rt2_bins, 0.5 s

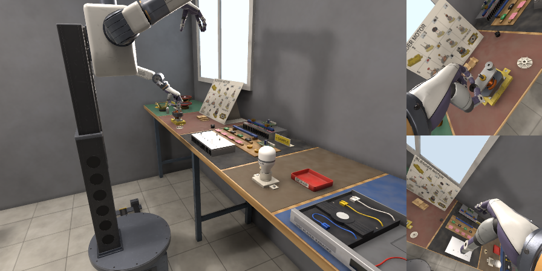R 449 47 1373, 0 0 -100, 100 0 0, 96, tips 15 -12 123, 21 106 124, 4 106 125, -13 107 122, -28 104 102. L 430 374 911, 0 0 -100, -92 40 0, 5, tips 25 -34 106, 19 -64 108, 7 -45 63, -10 -43 56, -22 -41 51. Camera -47 -1209 1237, 38 87 -31, 91 -40 -3

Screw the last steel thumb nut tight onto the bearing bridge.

0 128 128 128 128 128 128 0 128 128 128 128 128 128 128 128 128 128 128 128 128 128 128 129 128 128 127 128 113 255 127 128 128 128 128 128 128 128 128 128 128 128 128 128 128
